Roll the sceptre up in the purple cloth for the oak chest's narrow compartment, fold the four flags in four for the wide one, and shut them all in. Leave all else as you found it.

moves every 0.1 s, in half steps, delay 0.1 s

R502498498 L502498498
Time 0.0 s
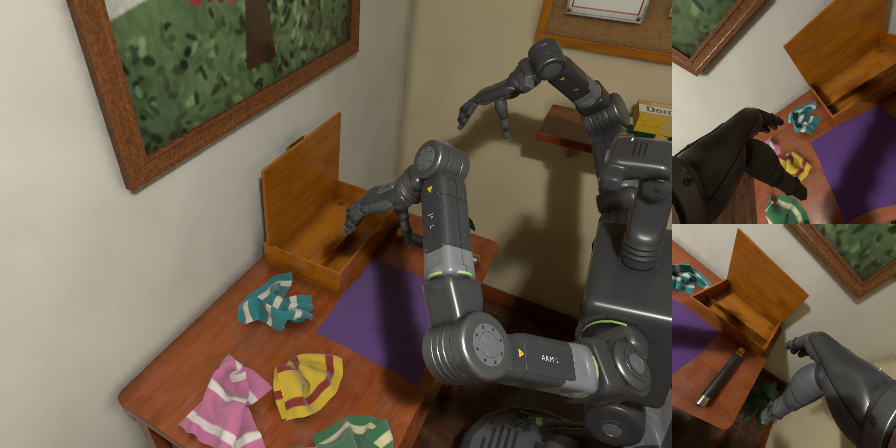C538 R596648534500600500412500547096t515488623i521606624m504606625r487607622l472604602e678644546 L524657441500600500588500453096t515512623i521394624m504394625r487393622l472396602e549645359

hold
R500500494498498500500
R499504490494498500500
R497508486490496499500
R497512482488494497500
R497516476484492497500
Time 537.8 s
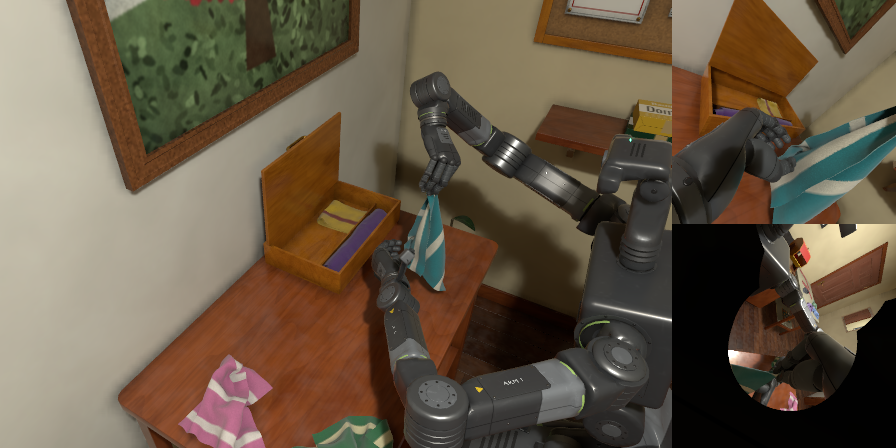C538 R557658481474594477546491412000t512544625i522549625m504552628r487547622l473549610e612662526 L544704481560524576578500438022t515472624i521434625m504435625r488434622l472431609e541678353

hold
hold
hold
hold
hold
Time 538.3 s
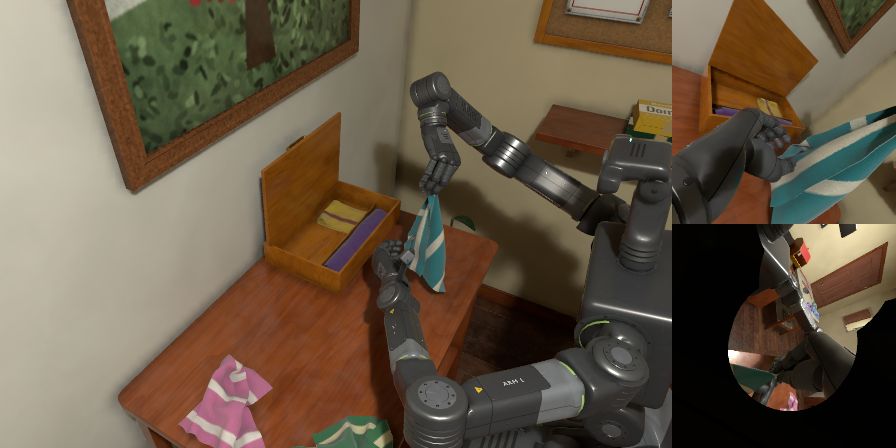C538 R557658481474594477546491412000t512544625i522549625m504552628r487547622l473549610e612662526 L544704481560524576578500438022t515472624i521434625m504435625r488434622l472431609e541679353

hold
hold
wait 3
L504498502
L506498504
L506498504
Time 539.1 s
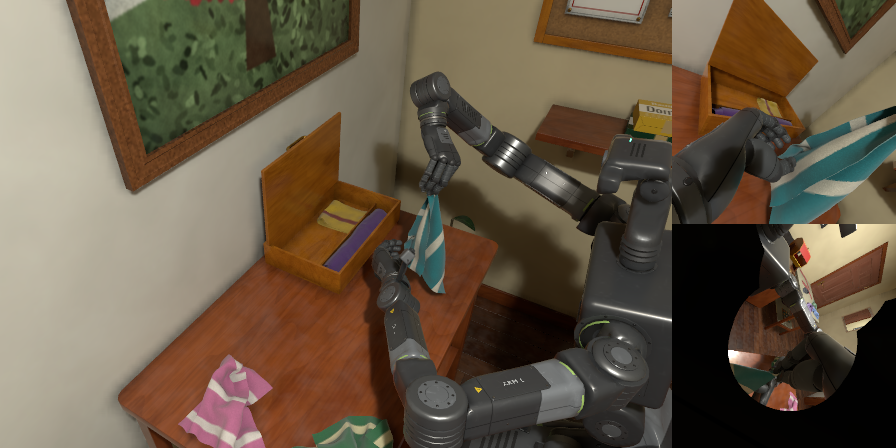C538 R557658481474594477546491412000t512544625i522549625m504552628r487547622l473549610e612662526 L544704481560524576578500438022t515472624i521434625m504435625r488434622l472431609e541679353

L506498504
hold
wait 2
Lt500497500i500503500m500503500r500503500l500503500
Lt500496500i500505500m500504500r500505500l500505500
Lt500496500m500504500r500505500l500505500
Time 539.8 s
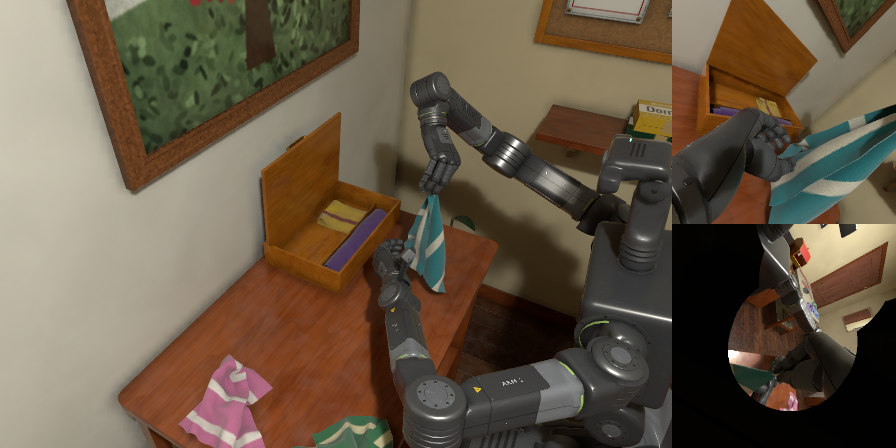C538 R557658481474594477546491412000t512544625i522549625m504552628r487547622l473549610e612662526 L545704482560524576578500438020t515471624i521436625m504436625r488435622l472433609e541679354

Lt500496500i500505500m500505500r500505500l500505500
Lt500496500i500505500m500504500r500505500l500505500
Li500505500m500505500r500505500l500505500
Lt500496500i500505500m500505500r500505500l500505500
Lt500496500i500505500m500505500r500505500l500505500
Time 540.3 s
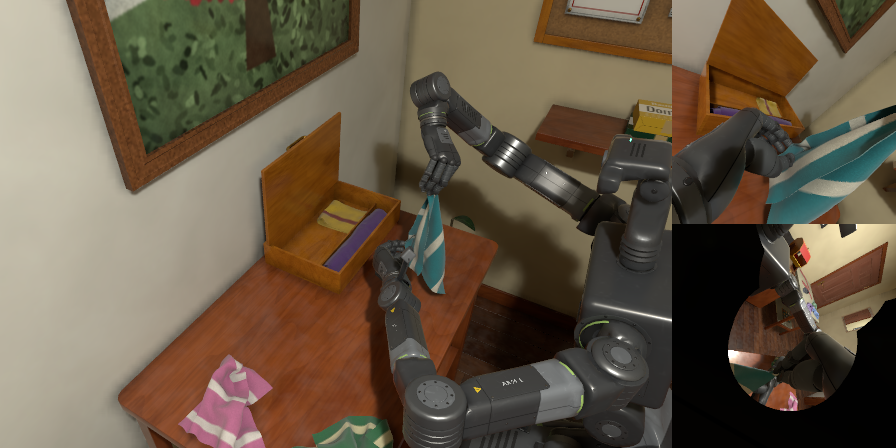C538 R557658481474594477546491412000t512544625i522549625m504552628r487547622l473549610e612662526 L545704482560524576578500438007t515465624i521443625m504443625r488443622l472441609e541679354

Lt500496500i500505500m500505500r500505500l500505500
Lt500496500i500506499m500505500r500505500l500505500
Lt500496500i500506499m500505500r500505500l500505500
Lt500495500m500505500r500505500l501505500
Lt500494500m500504500
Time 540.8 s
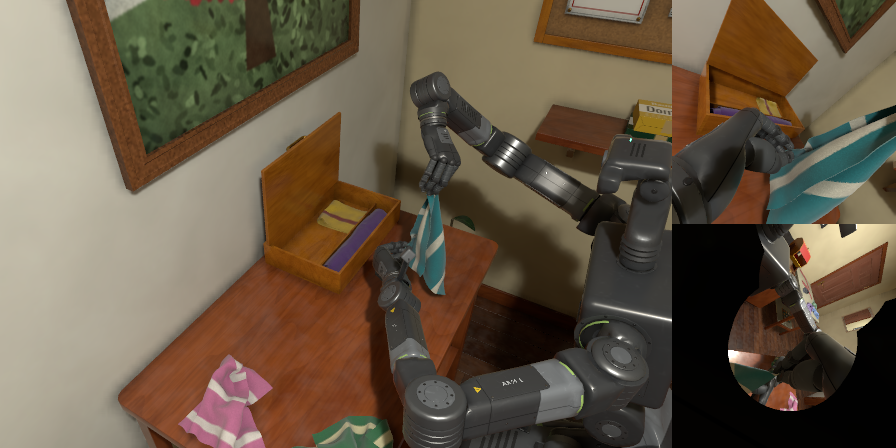C538 R557658481474594477546491412000t512544625i522549625m504552628r487547622l473549610e612662526 L545704482560524576578500438000t515462625i522449626m504450625r488450622l472448609e541679354

Lt500492500
Lt500491497i499506498m500502499l500501500
Lt501483493i498510496m501505497
Lt502473490i498515494m501508496
Lt503472489i498515493
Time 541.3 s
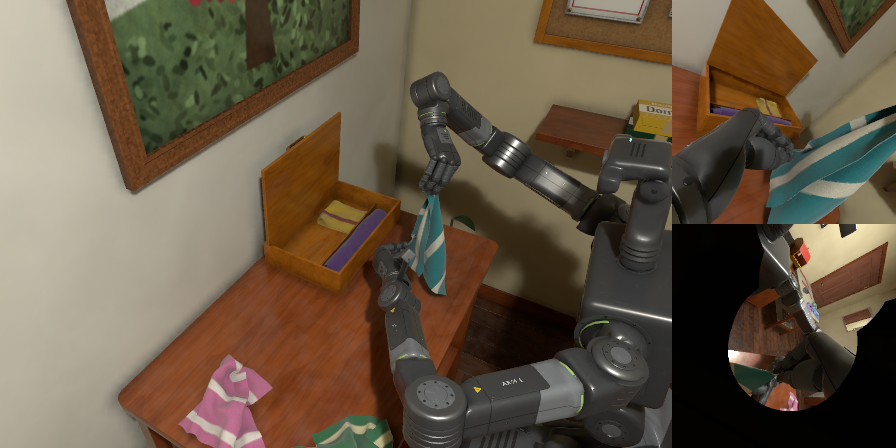C538 R557658481474594477546491412000t512544625i522549625m504552628r487547622l473549610e612662526 L545704482560524576578500438000t515460625i521450625m504452626r488453622l472451609e541679354

Li497514494
Lt502476490
hold
hold
hold
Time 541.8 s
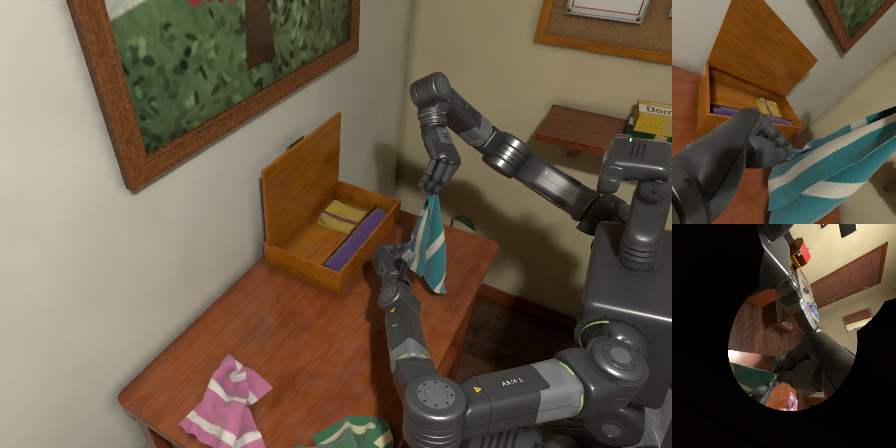C538 R557658481474594477546491412000t512544625i522549625m504552628r487547622l473549610e612662526 L545704482560524576578500438000t513456625i519449626m504453626r488453622l472451609e541679354

hold
hold
hold
hold
hold
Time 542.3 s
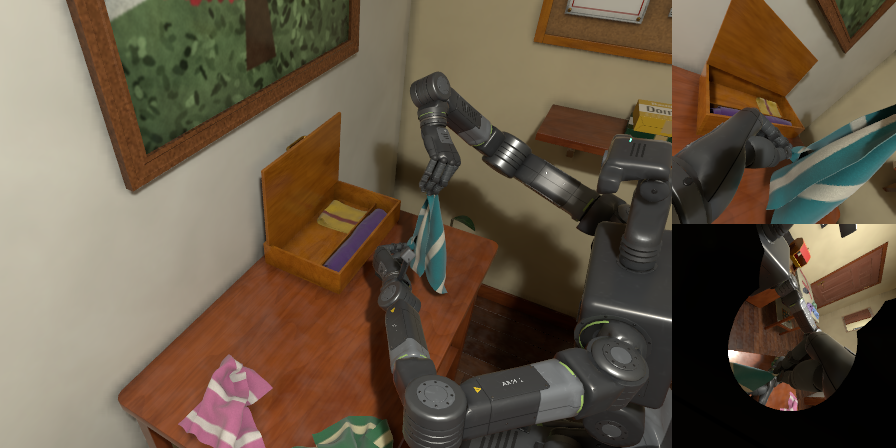C538 R557658481474594477546491412000t512544625i522549625m504552628r487547622l473549610e612662526 L545704482560524576578500438000t513456625i519449626m504452626r488453622l472451609e541679354

hold
hold
hold
hold
hold
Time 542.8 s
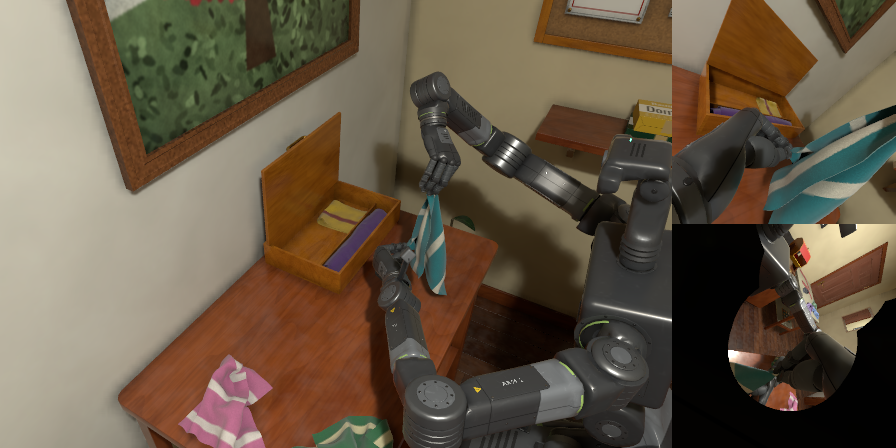C538 R557658481474594477546491412000t512544625i522549625m504552628r487547622l473549610e612662526 L545704482560524576578500438000t513457625i519449626m504452626r488453622l472451609e541679354

hold
hold
hold
hold
hold
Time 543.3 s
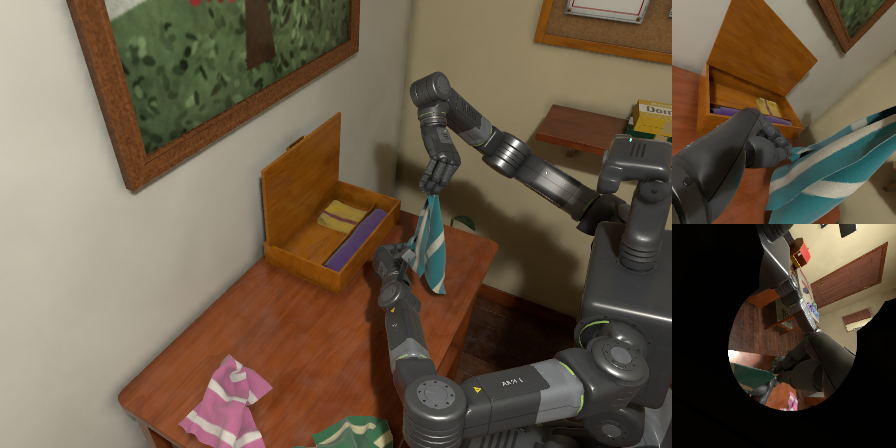C538 R557658481474594477546491412000t512544625i522549625m504552628r487547622l473549610e612662526 L545704482560524576578500438000t513457625i519449626m504452626r488453622l472451609e541679354

hold
hold
hold
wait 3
R504498502500506500500 L502498498500496500500
R504498504500514498500 L500498496500492500500
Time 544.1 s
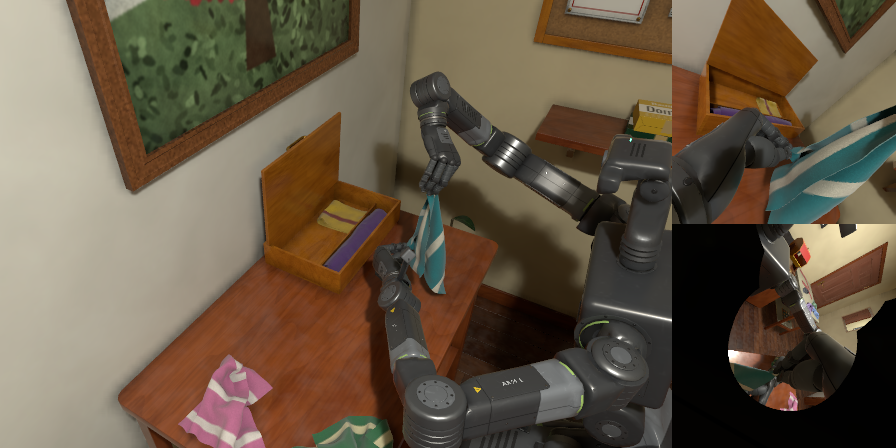C538 R557658481474594477546491412000t512544625i522549625m504552628r487547622l473549610e612662526 L545704482560524576578500438000t513457625i519449626m504452626r488453622l472451609e541679354

R504498506500522498500 L500496496498488500500
R502498508500526498500 L500494494498486502500
R503498510500530498500 L500494492498484502500
R504498508498530496500 L498496492498484502500
R504498508498530496500 L498496494498484502500
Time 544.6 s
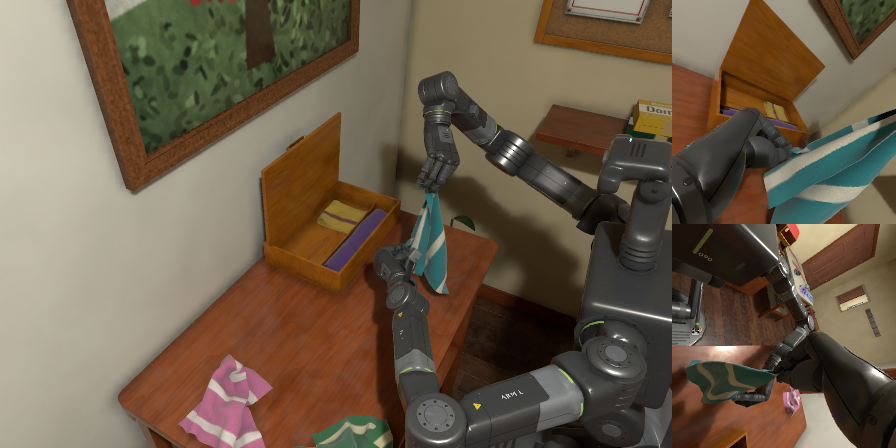C538 R557658483471594482527490404000t512544625i522550625m504552628r487547622l473549610e616663530 L544703481552526582585499447000t512457625i519450625m504452626r488453622l472451609e542688350

R502498508500530496500 L496494494498484502500
R503498510500530498500 L498494492498484500500
R504498508498530498500e527496522 L498494492498484500500
R504498508498530498500e525496520 L498496494496484502500
R502498508500530496500 L498494494498484502500
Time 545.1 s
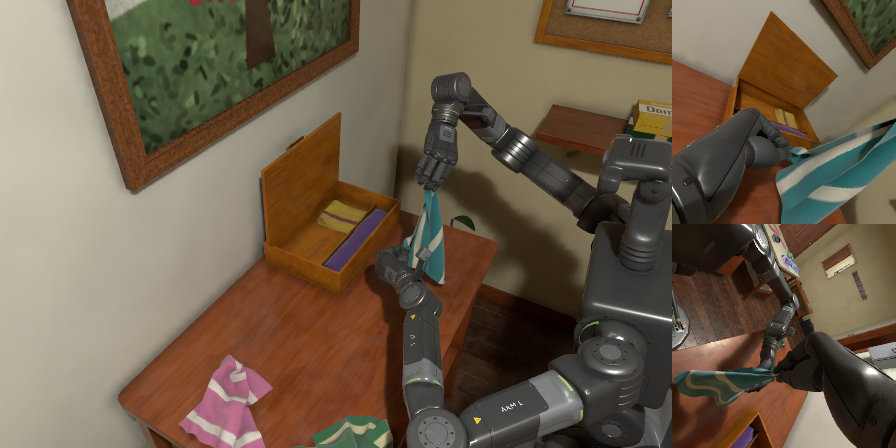C538 R557658485471595490500489401000t513544625i522550626m504552628r487547622l473549610e622663536 L542703479539528588592499460000t512457625i519450625m504452626r488453622l472451609e544695349

R502500508500530496500 L498496494498482502500
R502498508500530498500 L498496494498484502500
R502498506500524498500 L500494496498488500500
R502498504498518498500 L500494496500490500500
R502498502
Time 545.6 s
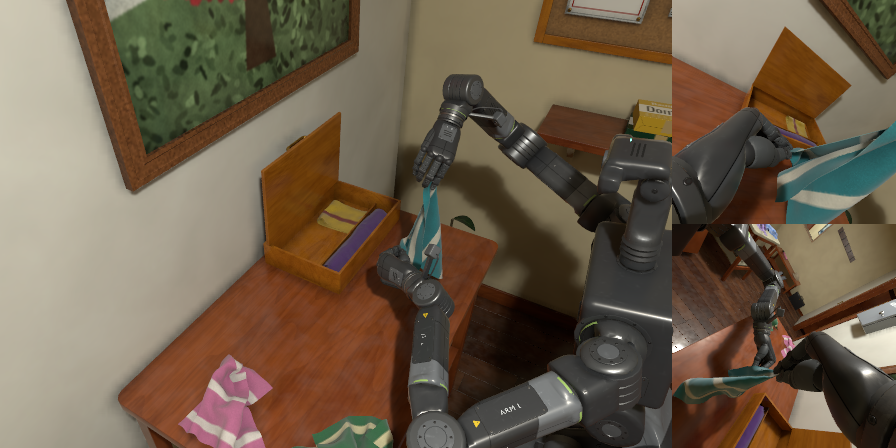C538 R557658488472596497474490404000t513544625i523550626m504551628r487547622l473549610e627662539 L541702478526531592596499473000t512457625i519450625m504452626r488453622l472451609e544698350

hold
hold
hold
hold
hold
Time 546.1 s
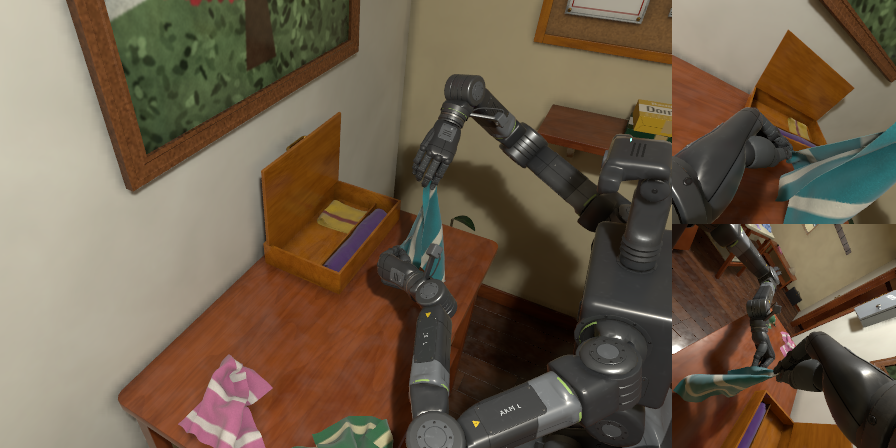C538 R557658488472596498470489405000t513544625i523551626m504551628r487547622l473549610e627662539 L540702477524530592597499475000t512457625i519450625m504452626r488453622l472451609e544699350

hold
hold
hold
R504498502500508500500 L502496496496500502500
R506500504500516498500 L500492494492500504500
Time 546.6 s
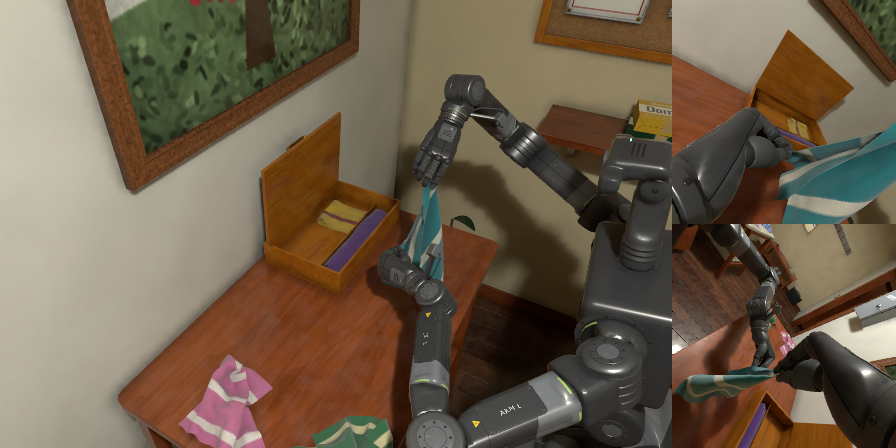C538 R557658488472596498470489405000t513544625i523551626m504551628r487547622l473549610e627662539 L540702477524530592597499475000t512457625i519450625m504452626r488453622l472451609e544699350

R506502506498524496500 L501488490490502505500
R505504508496528496500 L501486488488502505500
R507506510494532496500e527496516 L499486488486502505500
R507506512496532498500t504525490 L499486488484502505500
R507506512496532496500 L499486488484502505500
